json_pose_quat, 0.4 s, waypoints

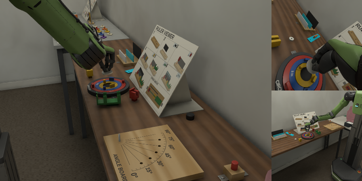R 487 -485 99, 2 -9 -100, 56 -82 8, 4, tips 15 35 125, 24 53 126, 7 56 126, -10 41 59. Base. Camera -732 -283 548, 87 -24 -42, -28 -96 -2
{"arm": {"position": [0.487, -0.485, 0.099], "rotation": [0.045, 0.955, 0.295, -0.003], "gripper": 0.004, "thumb": [0.015, 0.035, 0.125], "index": [0.024, 0.053, 0.126], "middle": [0.007, 0.056, 0.126], "ring": [-0.010, 0.041, 0.059]}, "base": [0.000, 0.000, 0.000]}

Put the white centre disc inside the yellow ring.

{"arm": {"position": [0.479, -0.486, 0.103], "rotation": [0.048, 0.954, 0.295, 0.001], "gripper": 0.000, "thumb": [0.016, 0.042, 0.122], "index": [0.023, 0.048, 0.124], "middle": [0.006, 0.052, 0.124], "ring": [-0.010, 0.040, 0.059]}, "base": [-0.002, 0.000, -0.007]}
